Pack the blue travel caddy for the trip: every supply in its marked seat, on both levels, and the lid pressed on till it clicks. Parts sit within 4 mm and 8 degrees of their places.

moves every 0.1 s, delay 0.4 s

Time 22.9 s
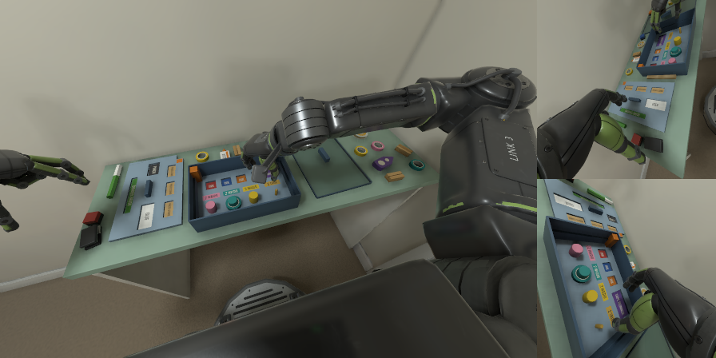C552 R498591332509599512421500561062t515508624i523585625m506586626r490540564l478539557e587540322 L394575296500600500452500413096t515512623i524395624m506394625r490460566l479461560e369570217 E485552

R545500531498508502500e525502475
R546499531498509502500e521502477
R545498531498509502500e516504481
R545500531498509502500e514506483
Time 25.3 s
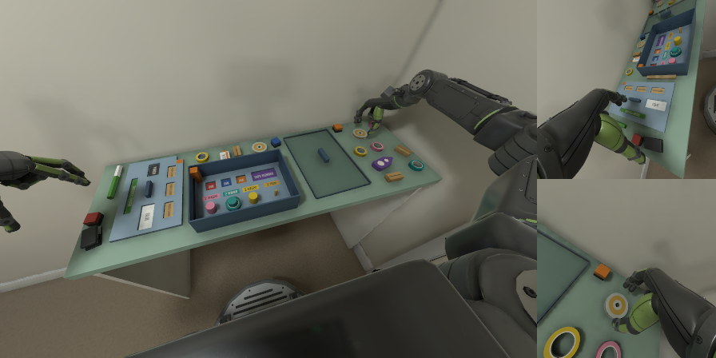C552 R592605399490599497472500596062t515508624i523585625m506586626r490540566l479539559e611552304 L394576296500600500452500413096t515512623i524395624m506394625r490460566l479461560e369570217 E485552

hold
hold
R499498499
R498498498
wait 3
R500506499
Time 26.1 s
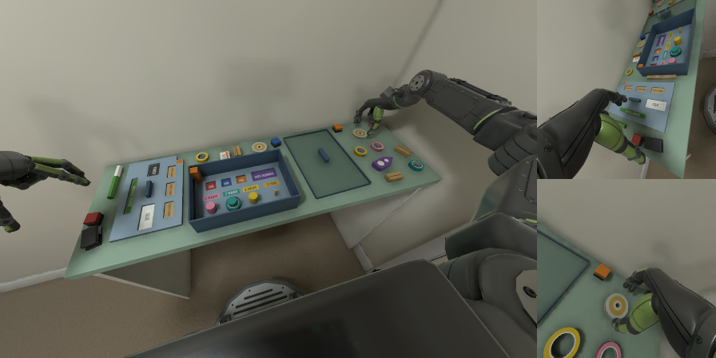C552 R592605399490599497472500596062t515508624i523585625m506586626r490540566l479539559e611552304 L394576296500600500452500413096t515512623i524395624m506394625r490460566l479461560e369570217 E485552

R499513499
R499515499
R499513499t500505500i500495500m500495500
R500509499
R500505499t500505500i500495500m500495500
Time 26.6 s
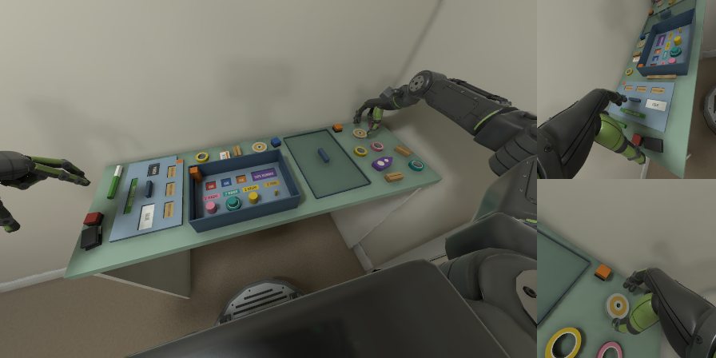C552 R592605399490599497472500596062t515508624i523585625m506586626r490540566l479539559e612552304 L394576296500600500452500413096t515512623i524395624m506394625r490460566l479461560e369570217 E485552

Rt500504500i500495500m500494500
Rt500504500i500495500
Rt500499500i500495500m500494500
Rt500503500i500499500m500498499
